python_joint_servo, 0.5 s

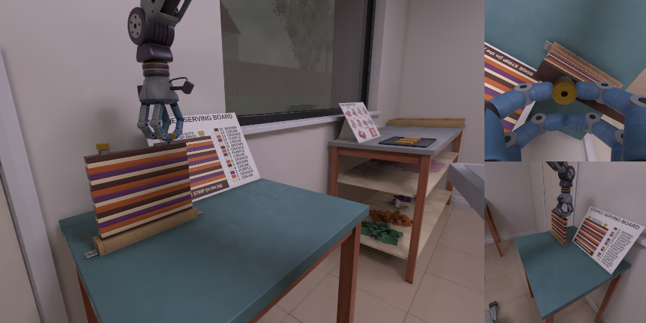R joints 7 47 79 0 54 -113, 843 -86 1056, 0 0 -100, -26 97 0, 18, tips 19 -18 130, 18 17 130, -18 7 127, -18 -7 127. Torso joints 558. Base. Camera 385 331 1132, 48 -85 -23, -87 -49 -4
arm.servo_j([0.130, 0.823, 1.382, 0.002, 0.941, -1.964])
arm.gripper.move(0.018)
arm.move_thumb(0.019, -0.018, 0.130)
arm.move_index(0.018, 0.017, 0.130)
arm.move_middle(-0.018, 0.007, 0.127)
arm.move_ring(-0.018, -0.007, 0.127)
torso.move(0.558)
base.move(0.000, 0.000, 0.000)

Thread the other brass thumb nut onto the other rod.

arm.servo_j([0.161, 0.816, 1.396, 0.005, 0.937, -0.829])
arm.gripper.move(0.003)
arm.move_thumb(0.019, -0.012, 0.127)
arm.move_index(0.018, 0.006, 0.126)
arm.move_middle(-0.018, 0.006, 0.126)
arm.move_ring(-0.018, -0.006, 0.126)
